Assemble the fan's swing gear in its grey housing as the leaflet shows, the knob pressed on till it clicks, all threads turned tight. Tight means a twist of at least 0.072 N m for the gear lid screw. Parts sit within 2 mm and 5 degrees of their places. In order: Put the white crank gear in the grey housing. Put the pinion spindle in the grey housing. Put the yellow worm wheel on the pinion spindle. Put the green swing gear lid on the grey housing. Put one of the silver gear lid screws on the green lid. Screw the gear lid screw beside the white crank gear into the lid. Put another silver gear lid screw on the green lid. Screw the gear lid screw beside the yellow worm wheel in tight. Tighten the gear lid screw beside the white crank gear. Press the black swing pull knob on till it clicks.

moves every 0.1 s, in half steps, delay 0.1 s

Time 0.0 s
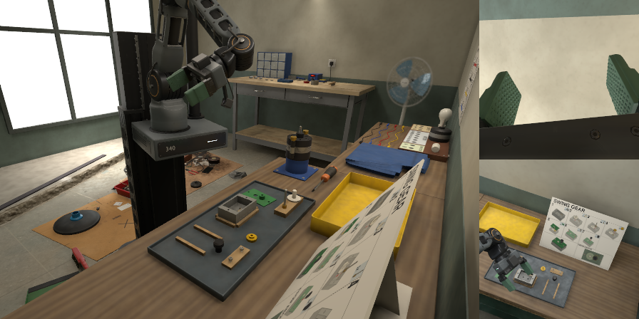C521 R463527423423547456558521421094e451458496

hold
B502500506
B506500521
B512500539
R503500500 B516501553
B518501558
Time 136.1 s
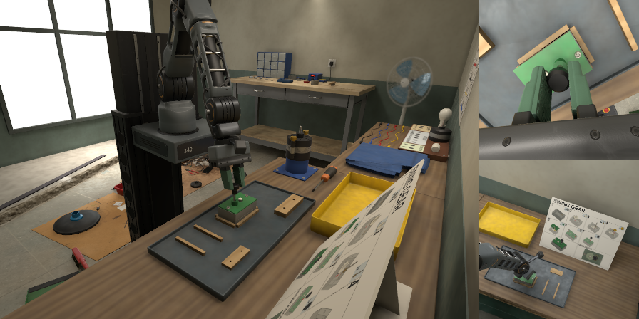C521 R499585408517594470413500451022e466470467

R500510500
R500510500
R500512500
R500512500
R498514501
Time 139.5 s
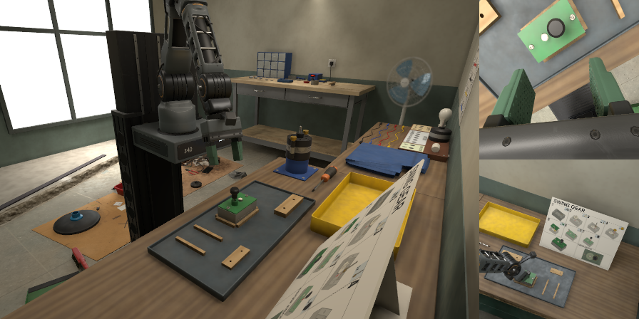C521 R492569420517594470413500451060e457459484

R473460550
R484472532
R492488513
R496496505
hold
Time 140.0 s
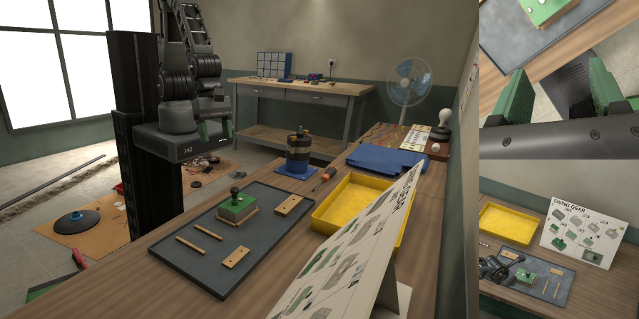C521 R486560432517594470413500451060e448455500

hold
hold
hold
hold
hold
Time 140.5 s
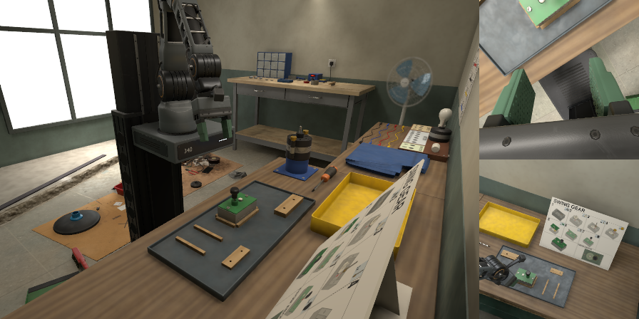C521 R486560432517594470413500451060e448455501

hold
hold
hold
hold
hold
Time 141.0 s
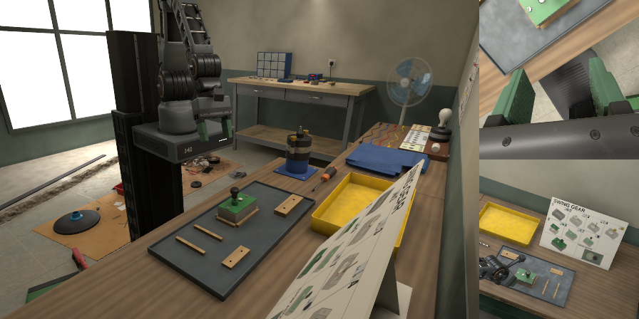C521 R486560432517594470413500451060e448455501

done
